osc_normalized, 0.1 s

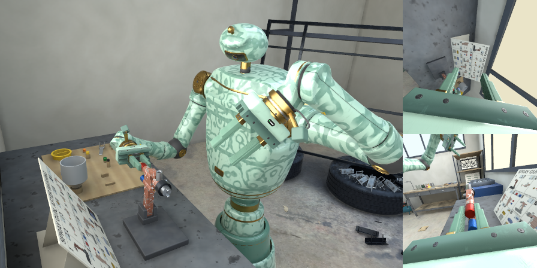R 461 1 218, 1 100 0, 100 -1 8, 22. L 439 402 434, 62 -35 -71, 70 -18 70, 52. Base. Camera 805 868 708, -51 -78 -37, -85 53 4

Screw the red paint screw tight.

[0.003, 0.000, 0.001, 0.002, 0.311, 0.001, 1.00, 0.000, 0.000, 0.000, 0.000, 0.000, 0.000, 0.06, 0.000, 0.000, 0.000]
